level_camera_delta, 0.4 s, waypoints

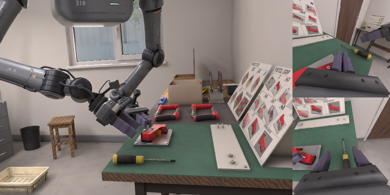R -56 236 778, 77 64 -6, -7 0 -100, 68. L -15 267 956, 43 15 -89, -90 0 -44, 8. Base. Camera 350, -1 17 99, 100 6 0

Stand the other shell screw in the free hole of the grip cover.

R500500499500500500500 L498504500498500501497 B500500500
